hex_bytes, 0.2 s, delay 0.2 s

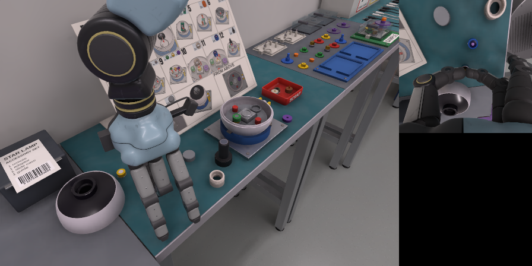R -102 408 329, 0 100 0, 50 0 -87, 0, tips 0 -11 158, 30 100 174, 0 8 160, -30 100 174. Camera 439, -3 66 75, 100 4 0

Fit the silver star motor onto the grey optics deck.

A197AE741804805725FFF800800800800800800800800800800800800
